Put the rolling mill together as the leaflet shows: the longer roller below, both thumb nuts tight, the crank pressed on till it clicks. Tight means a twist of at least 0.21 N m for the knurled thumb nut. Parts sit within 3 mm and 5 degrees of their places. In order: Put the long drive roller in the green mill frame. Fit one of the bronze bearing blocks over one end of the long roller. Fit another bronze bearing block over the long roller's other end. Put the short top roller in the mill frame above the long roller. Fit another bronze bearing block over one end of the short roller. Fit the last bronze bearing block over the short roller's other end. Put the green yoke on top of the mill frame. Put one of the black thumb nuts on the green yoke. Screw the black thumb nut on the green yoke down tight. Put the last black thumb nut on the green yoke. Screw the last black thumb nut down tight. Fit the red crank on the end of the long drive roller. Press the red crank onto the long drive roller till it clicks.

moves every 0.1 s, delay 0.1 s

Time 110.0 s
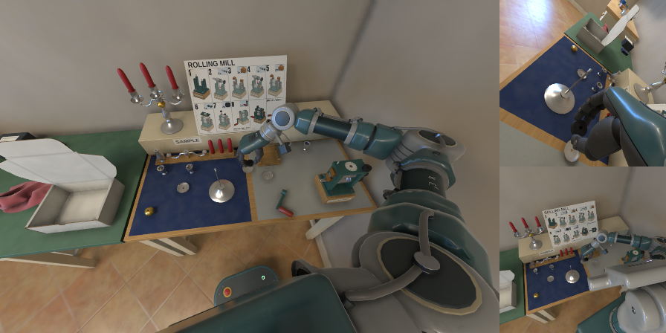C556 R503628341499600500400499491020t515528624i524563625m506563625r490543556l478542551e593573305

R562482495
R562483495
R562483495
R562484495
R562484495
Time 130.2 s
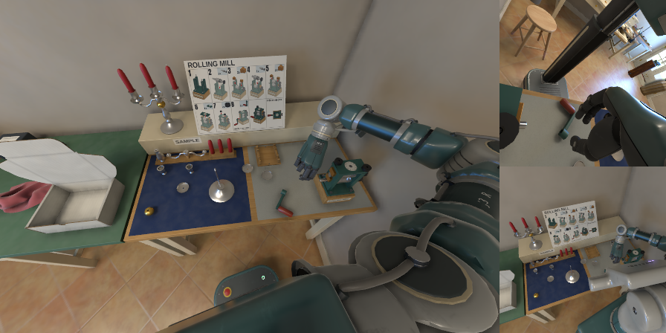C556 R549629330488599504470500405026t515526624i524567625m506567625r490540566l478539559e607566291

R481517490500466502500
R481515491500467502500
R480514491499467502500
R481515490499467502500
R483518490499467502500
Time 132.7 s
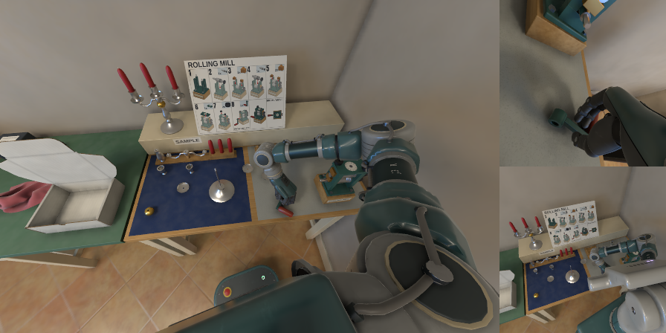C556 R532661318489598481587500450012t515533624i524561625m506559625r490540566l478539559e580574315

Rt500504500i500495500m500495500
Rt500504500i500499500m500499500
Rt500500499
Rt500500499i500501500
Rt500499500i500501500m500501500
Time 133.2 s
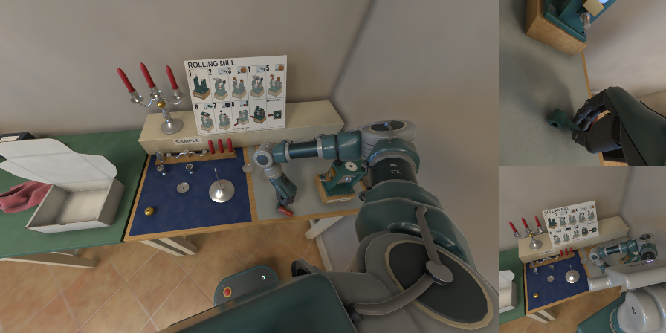C556 R532660319489598481587500450006t515535625i524557626m506556626r490540566l478539559e580574315

Rt500498500i500502500m500502500
Rt500497500i500503500m500503500
Rt500497500i500504500m500504500
Rt500496500i500505500m500506500
hold
hold
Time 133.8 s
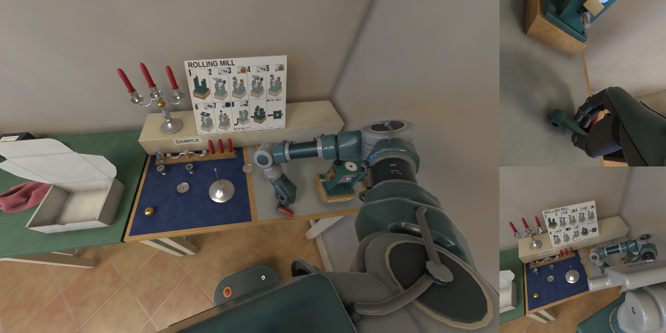C556 R532661318489598481587500450016t515531624i524563626m506562626r490540566l478539559e580574315

hold
R499501499i499500500
R499504499499502500500
R499506499499503500500t500504500i500495500m500495500
Rt500505500i500494500m500494500
R500501499t500505500i500494500m500494500e502505497
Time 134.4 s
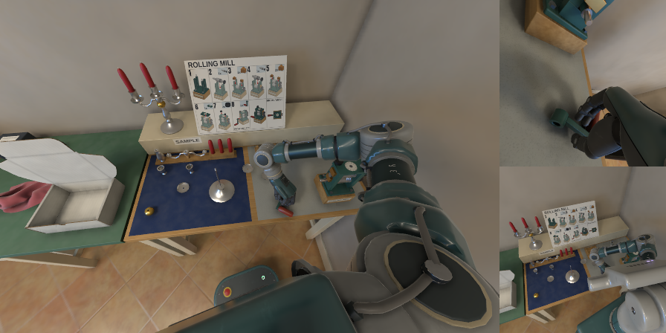C556 R532662318489597480585499448018t515530624i524563626m506563626r490540566l478539559e580575315

Rt500505500i500494500m500494500
R500500499t500504500i500494500m500499499
Rt500499500i500494500
Rt501508497i499495498m499494497r500500499
Rt502520492i497490495m499489495r500500497l501500498
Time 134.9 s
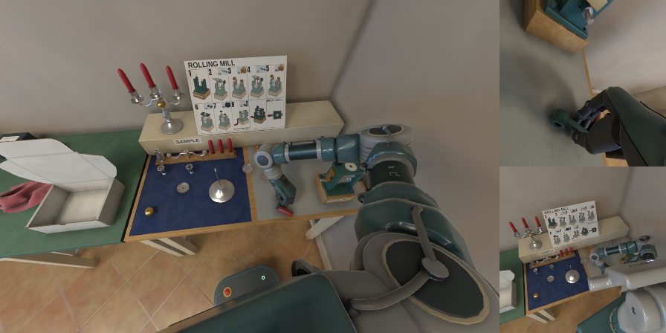C556 R532663319489597480585499448008t515534625i524556627m507558626r490540566l478539559e580576314

Rt504531486i496487493m499485493
Rt504532485i497486493m499485493r500500497l501501497
Rt504531486r500500497
Rr500500497l501500498
Ri496486494r500500497l500500498
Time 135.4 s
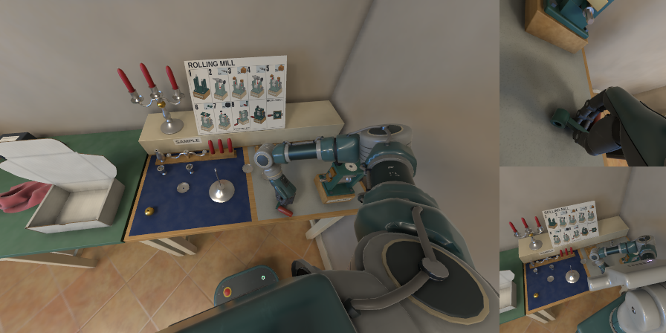C556 R532663319489597480585499448004t515536624i525554625m507555625r490540563l479540556e580576314

Rr500500497l500500498
hold
Rr500501497l500501498
hold
R498501498e498498502
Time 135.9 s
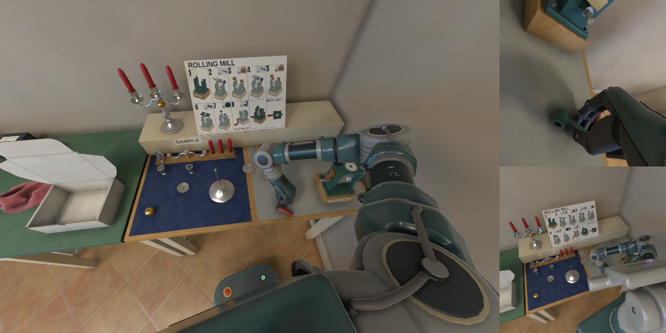C556 R532663319489597480585499448004t515536624i524555625m507555625r490540559l479540553e580576314

R497501498t504530486r499501499l500501498e497496503
hold
hold
Rm498485492r500501499
hold
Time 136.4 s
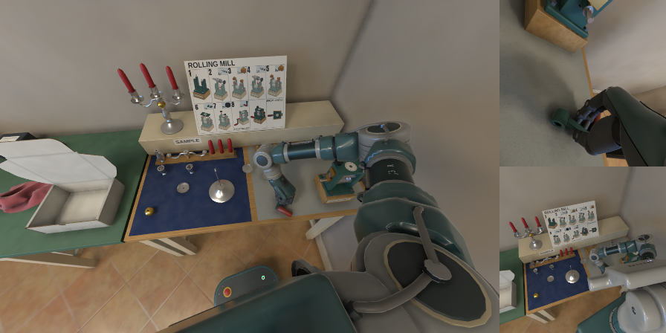C556 R532663318489597480585499448004t515536624i524555625m507555625r490542557l478542551e579575315

R499496499501502500500
R499489499501505499500
R500485501503512497500
R501485504506520495500
R502487509508526493500t502530486i496484493m504486492r500501500
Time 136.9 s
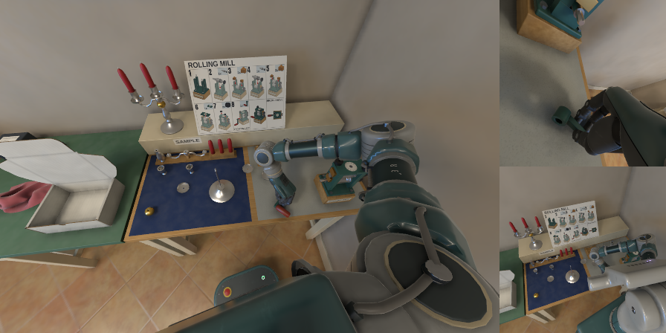C556 R532660319489598483581499441004t516536624i524555626m501554625r490542556l478542551e581574314

R502488514507529492500
R503489519506531491500
R505490522506531490500e500494502
R506491522505530490500
R506491521503530489500t501529487
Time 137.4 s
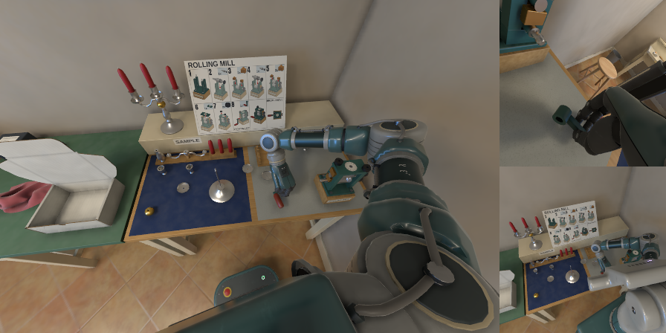C556 R534654328500600499541499409004t515536624i522556626m502554625r490543556l478542551e583572314

R508492519502531489500
R509494518501531489500
R511495514500530489500
R511495512498530488500e497499502
R512496509497530488500t500529487i498483492m503485491e499500500
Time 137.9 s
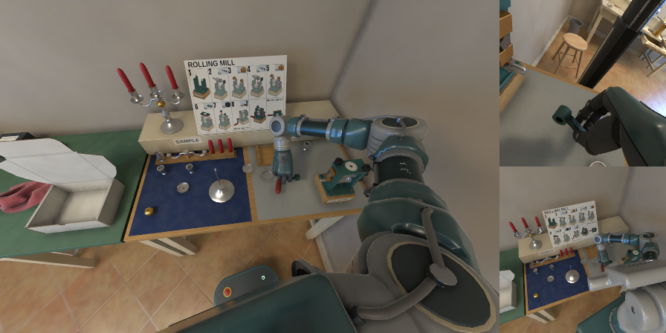C556 R539651338520598496486499401004t515536624i522556626m502554625r490543556l478542551e582571314

R513498507496530489500e501502498
R515499503495530490500e504502497
R516500500494530491500e506502496
R517500498493531492500e508503495
R518500497492531492500
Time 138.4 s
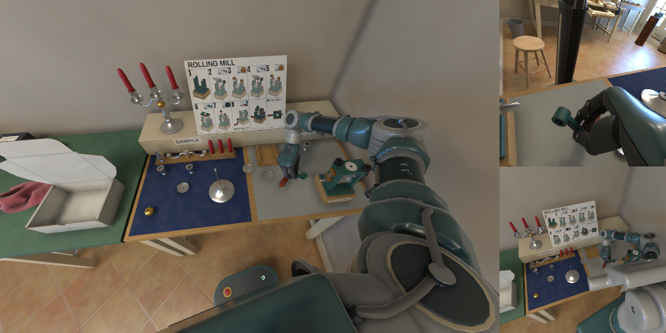C556 R547650340531591473436499423004t515536624i523555625m504555625r490543556l478542551e583571313

R519500495491530493500t499529487i497484493m501485492
R520501494490530495500
R520501494490528496500
R518501494491525497500m504483489
R513500495493520498500
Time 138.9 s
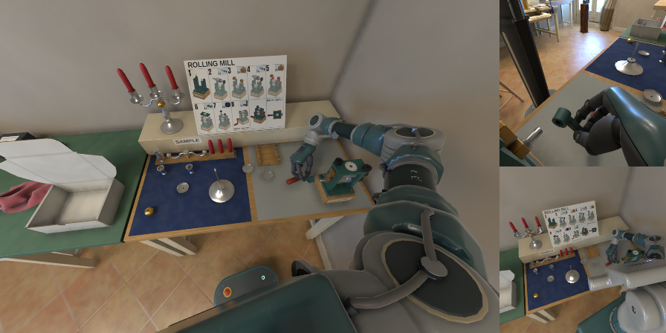C556 R557650337519581444405499467004t514536624i525554625m501554625r490543556l478542551e590573308

R509499496495514499500
R505499497498507499500m500484491
R501499498499502500500m499485492
hold
hold
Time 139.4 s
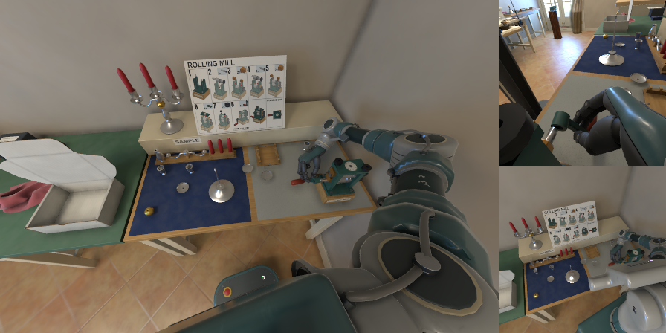C556 R561650336507575435401500489004t513536624i525553625m507556626r490543556l478542551e593574304

Rt504529487m503481488
Rm504480488
hold
R500498498t504530487m500484491
Rm499485492
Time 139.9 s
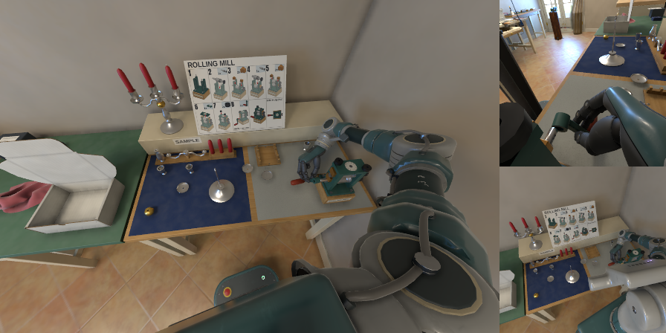C556 R561650336507575435401500489003t512535624i525553625m507555625r490543556l478542551e593574304

Rt505530487m500484491
R500499499m501482489
Rm497486492
R500499499500501500500t506530486m500483490
R500499498501502499500t506530486i495486493m498485491
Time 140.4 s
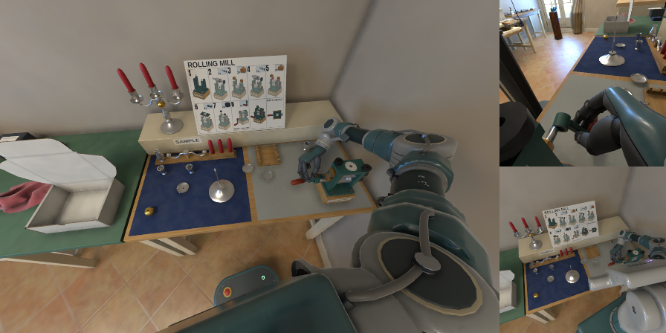C556 R561650336507575435401500489003t511536624i525553625m507556625r490543556l478542551e593574304

R501498498502504498500
R501498498502504498500t508530486m501482489
R500498499501504499500t508530487i498485493m502482489
R500498499501504499500
R501498498502504499500t505529487i499485494m499485492
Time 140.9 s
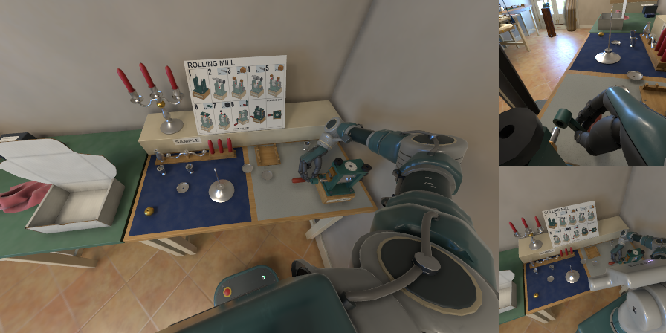C556 R561650336505576436400502494004t513536624i521555625m506555625r490543556l478542551e595573302

R501498498502505498500m498487493
R500498498501505498500
R500498499501504499500
R500499499502504499500i499484493m502483490e503495498
R501499499502504499500
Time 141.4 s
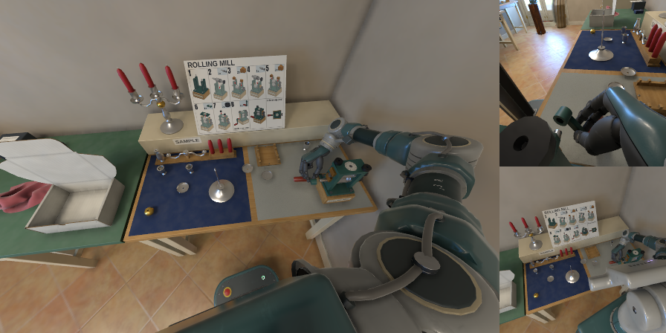C556 R562650336502578437400505502004t513536624i521556626m502554624r490543556l478542551e599571300

R501498498501503499500
R500498498501502499500m501485491
hold
hold
hold
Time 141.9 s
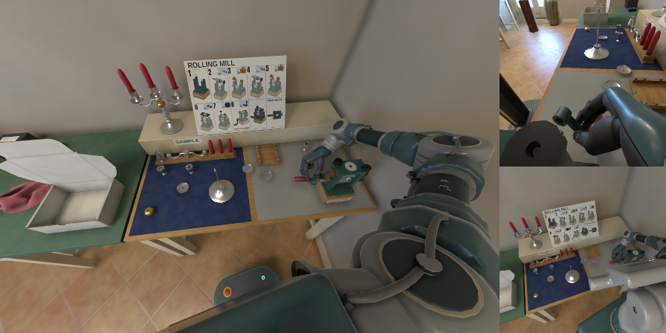C556 R562650336501579439400507507004t514536624i521555626m505554625r490543556l478542551e600569298

R500499499499499501500t503530487m500486492
R500499499499497502500
R499500499499496503500
R499499499499497503500i499484493m502484490
R499499499499497503500
